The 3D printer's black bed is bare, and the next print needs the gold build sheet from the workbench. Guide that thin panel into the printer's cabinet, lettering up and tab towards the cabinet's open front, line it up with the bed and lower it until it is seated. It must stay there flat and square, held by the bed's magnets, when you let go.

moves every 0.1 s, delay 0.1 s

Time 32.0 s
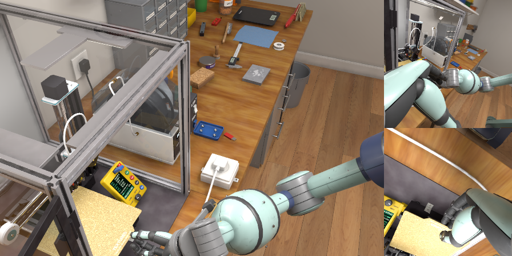C541 R466680360413517546507597477009t515535624i523559625m506558625r490541566e564672385 L504627297566565538548503412096t515512623i521394624m504394625r487393622e518644197

R495483500478517512500t500503500i500497500m500496500
R493484501475519514500t500503500i500496500m500496500e494498494
R491488503474519514500t500503500i500496500m500495500e490491507
R488491505474519514500t500503500i500496500e489488514
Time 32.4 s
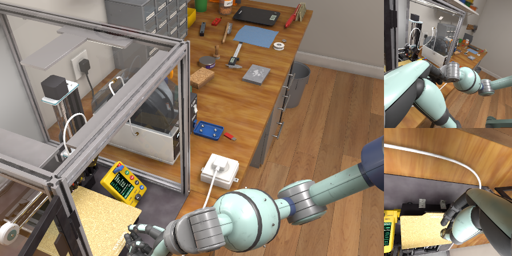C541 R463674361424522562479582446000t515539624i523555625m506553625r490541566e564672382 L504627297566565538548503412096t515512623i521394624m504394625r487393622e518644197

R486494506473519514500t500504500i500496500e490489512
R486497506473519513500t500504500e492492508
R485498507473518513500t501511496i499495498m500494497r500500499e493494503
R484498507472518513500t503527487i497487494m499486492r500500497e492493504
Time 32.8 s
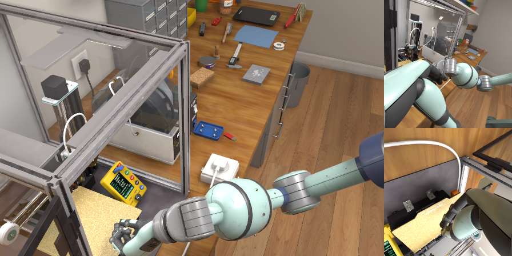C541 R457673364438536570448548429000t515542624i523551625m506551625r490541566e561669386 L504627297566565538548503412096t515512623i521394624m504394625r487393622e518644197

R483498508472518512500t504532482i496484492m498484490e491491506
R483500509472518512500t503522489i497489495m499489494r500500497e491492504
R483502509471518511500t501512494i498494497m499495497r500500497e493495500
R484504509471518511500t500503498i500498499m499499499e493495498
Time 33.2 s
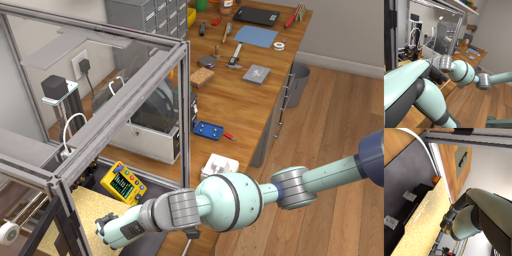C541 R449674368450556565424508435000t515546622i524551625m505548624r490541562e559668387 L504627297566565538548503412096t515512623i521394624m504394625r487393622e518644197

R484504508471519511500t499497500i500500501m500501501r500500497e492495497
R485505509471519511500m501501501e492497493
R487507508471520510500i500499500r500501498e492497492
R488508508470520509500r500501500e492498490
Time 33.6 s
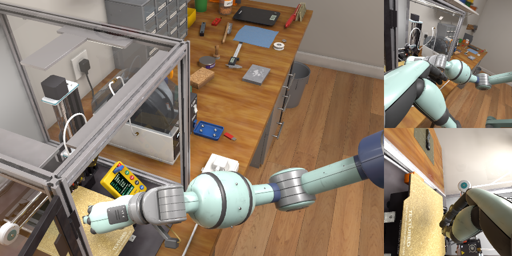C541 R442678371457575550411473465000t515543623i524552626m505549625r490541559e558667385 L504627297566565538548503412096t515512623i521394624m504394625r487393622e518644197

R489507507471520509500r500501501e492497490
R492508506473519509500e492496492
R494506505478516507500r500500501e492495495
R497505504483512505500i499499499e492497492
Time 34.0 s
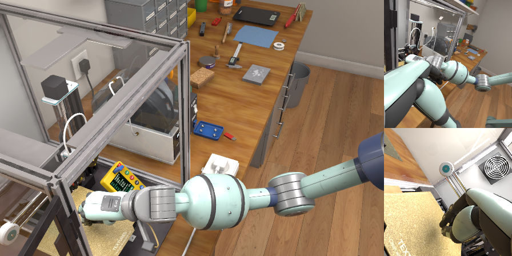C541 R438682373459587528410456504000t515543623i524552626m506549625r490542560e557668382 L504627297566565538548503412096t515512623i521394624m504394625r487393622e518644197

R499503502490508503500e493498492
R500502500495504502500
Ri500498500r500500501
hold
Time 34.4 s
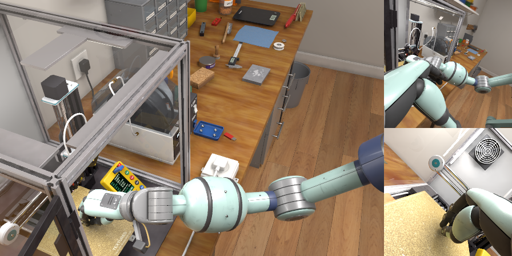C541 R437683374458588523412454516000t515543623i524552625m506549625r490542560e558669380 L504627297566565538548503412096t515512623i521394624m504394625r487393622e518644197

R502499499500500500500
Rt499501500i499498499
hold
R501501500
R501504500
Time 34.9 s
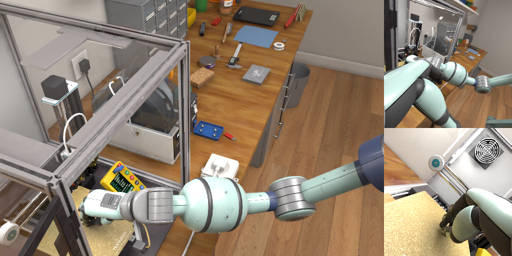C541 R437683374458588522412454516000t515542623i524551625m506549625r490542561e558669380 L504627297566565538548503412096t515512623i521394624m504394625r487393622e518644197

R501506499
R502507499t500508497i499495498m499497498
R502509500t503525487i496486493m498488492
R501511500t506537475i494478488m498481487r500500498
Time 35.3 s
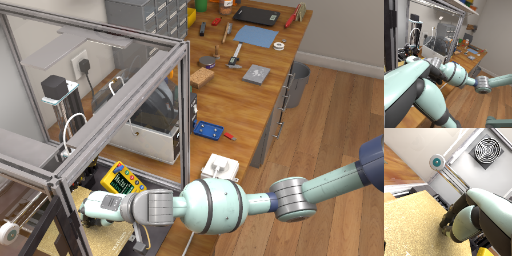C541 R437684373458588522413454516000t515545622i524551625m505550625r490542561e558669380 L505627297566565538548503412096t515512623i521394624m504394625r487393622e518644197

R500513500t507537473i495478487m496481486r500501497
R500515500t505530480i497481490m494484490
R501517499t506535475i495478488m495482488r500501497
R501520499m495481488
